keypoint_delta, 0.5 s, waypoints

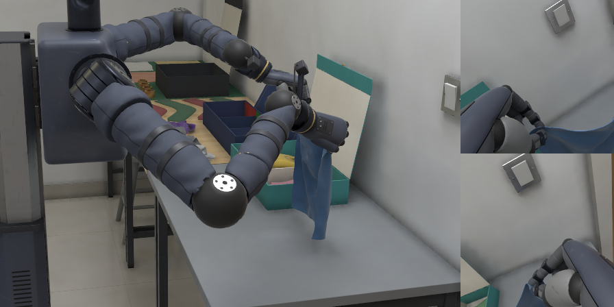R 236 454 1549, 8 52 85, 98 13 -18, 0, tips 8 45 123, 17 50 125, 6 45 63, -10 43 56, -22 42 51. L 189 454 1727, 33 94 -11, -94 31 -14, 0, tips 15 -41 122, 17 -54 124, 7 -45 63, -10 -43 56, -22 -42 51. Base. Camera 1556, 1 31 95, 100 -2 0

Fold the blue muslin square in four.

R500478515501548461502539467t509512496i502487495m500500500r500500500l500500500 L500500500t501492497i501510496m500500501r500500500l500500500 B500500500
